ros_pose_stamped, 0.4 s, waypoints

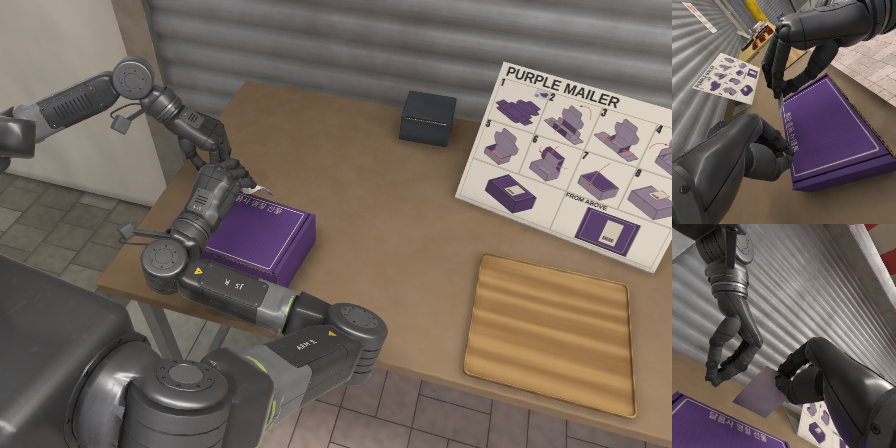R 493 2 971, 86 -1 -50, 50 -1 86, 0, tips 15 44 123, 21 52 125, 6 53 125, -12 45 119, -28 50 109. L 534 88 920, 1 -7 -100, -17 98 -7, 0, tips 14 -42 123, 22 -51 125, 4 -49 125, -13 -51 122, -28 -53 109. Base. Camera -108 -457 1651, 62 27 -74, 40 -92 1
right_pose: {position: {x: 0.4930, y: 0.0019, z: 0.9709}, orientation: {x: 0.619, y: 0.607, z: 0.350, w: 0.355}}
right_gripper: {position: 0.0000}
right_thumb: {thumb_x: 0.0155, thumb_y: 0.0441, thumb_z: 0.1227}
right_index: {index_x: 0.0213, index_y: 0.0524, index_z: 0.1254}
right_middle: {middle_x: 0.0061, middle_y: 0.0535, middle_z: 0.1249}
right_ring: {ring_x: -0.0115, ring_y: 0.0449, ring_z: 0.1193}
right_little: {little_x: -0.0278, little_y: 0.0499, little_z: 0.1088}
left_pose: {position: {x: 0.5342, y: 0.0881, z: 0.9197}, orientation: {x: -0.088, y: 0.995, z: -0.036, w: 0.003}}
left_gripper: {position: 0.0000}
left_thumb: {thumb_x: 0.0145, thumb_y: -0.0419, thumb_z: 0.1233}
left_index: {index_x: 0.0218, index_y: -0.0513, index_z: 0.1255}
left_middle: {middle_x: 0.0037, middle_y: -0.0494, middle_z: 0.1250}
left_ring: {ring_x: -0.0129, ring_y: -0.0508, ring_z: 0.1215}
left_little: {little_x: -0.0279, little_y: -0.0533, little_z: 0.1093}
base: {forward: 0.0000, left: 0.0000, turn_left: 0.000}

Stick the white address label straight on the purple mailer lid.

right_pose: {position: {x: 0.4910, y: 0.0025, z: 0.9462}, orientation: {x: 0.619, y: 0.607, z: 0.350, w: 0.355}}
right_gripper: {position: 0.0005}
right_thumb: {thumb_x: 0.0186, thumb_y: 0.0722, thumb_z: 0.1076}
right_index: {index_x: 0.0184, index_y: 0.0279, index_z: 0.1124}
right_middle: {middle_x: 0.0051, middle_y: 0.0405, middle_z: 0.1171}
right_ring: {ring_x: -0.0116, ring_y: 0.0450, ring_z: 0.1193}
right_little: {little_x: -0.0278, little_y: 0.0505, little_z: 0.1088}
left_pose: {position: {x: 0.5341, y: 0.0878, z: 0.9198}, orientation: {x: -0.088, y: 0.995, z: -0.036, w: 0.003}}
left_thumb: {thumb_x: 0.0153, thumb_y: -0.0446, thumb_z: 0.1231}
left_index: {index_x: 0.0214, index_y: -0.0491, index_z: 0.1246}
left_middle: {middle_x: 0.0045, middle_y: -0.0489, middle_z: 0.1254}
left_ring: {ring_x: -0.0129, ring_y: -0.0516, ring_z: 0.1215}
left_little: {little_x: -0.0279, little_y: -0.0535, little_z: 0.1093}
base: {forward: 0.0001, left: 0.0000, turn_left: 0.000}
